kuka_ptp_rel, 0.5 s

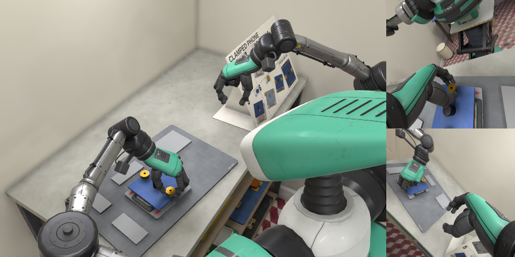R joints 124 64 -73 117 -81 82 -154, 468 -160 251, 1 0 -100, 84 54 1, 34, tips 15 22 124, 24 71 125, 6 72 125, -10 41 66, -21 39 60. L joints 116 39 -100 93 136 -84 -88, 458 82 63, -1 0 -100, 73 68 -1, 21, tips 15 -30 124, 24 -65 125, 6 -66 125, -10 -42 56, -22 -42 52. Torso joints 152. Base. Camera -58 425 795, 59 -49 -64, -65 -76 -1

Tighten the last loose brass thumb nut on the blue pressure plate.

R: PTP_REL {A1 -0.23, A2 0.08, A3 -0.15, A4 0.10, A5 -0.13, A6 -0.21, A7 -0.02}
R: GRIP(33.9)
L: PTP_REL {A1 2.29, A2 -17.39, A3 -3.88, A4 -9.75, A5 -7.43, A6 -24.58, A7 -46.42}
L: GRIP(5.9)
SET_torso({t1 1.3})
